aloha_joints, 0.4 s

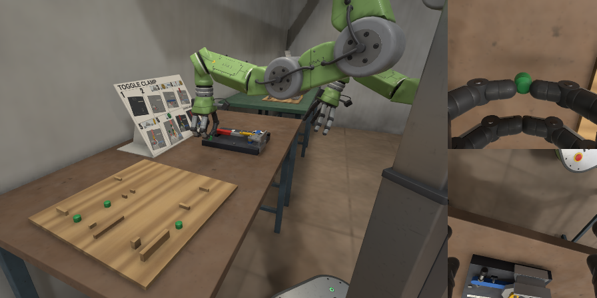R joints -5 -49 65 93 156 122 -8, 371 -97 111, 15 31 -94, -91 42 0, 126, tips 18 -74 147, 18 74 147, -18 74 147, -18 -74 147. L joints 23 -28 83 45 44 -125 -27, 436 348 95, 0 0 -100, -67 74 0, 10, tips 19 13 130, 18 -13 130, -18 -5 131, -18 6 131. Torso joints 796. Base. Camera -330 617 391, 84 -38 -39, -40 -91 1
[0.398, -0.496, 1.457, 0.790, 0.760, -2.181, -0.469, 0.08, 0.019, 0.013, 0.130, 0.018, -0.013, 0.130, -0.018, -0.005, 0.131, -0.018, 0.006, 0.131, -0.086, -0.862, 1.141, 1.628, 2.716, 2.124, -0.140, 1.00, 0.018, -0.074, 0.147, 0.018, 0.074, 0.147, -0.018, 0.074, 0.147, -0.018, -0.074, 0.147, 0.796, 0.000, 0.000, 0.000]

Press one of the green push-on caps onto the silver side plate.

[0.188, -0.482, 1.477, 0.738, 0.749, -2.150, -0.278, 0.00, 0.019, 0.010, 0.129, 0.018, -0.007, 0.127, -0.018, 0.001, 0.128, -0.018, -0.001, 0.128, -0.085, -0.862, 1.141, 1.628, 2.717, 2.124, -0.141, 1.00, 0.018, -0.074, 0.147, 0.018, 0.074, 0.147, -0.018, 0.074, 0.147, -0.018, -0.074, 0.147, 0.796, 0.000, 0.000, 0.000]
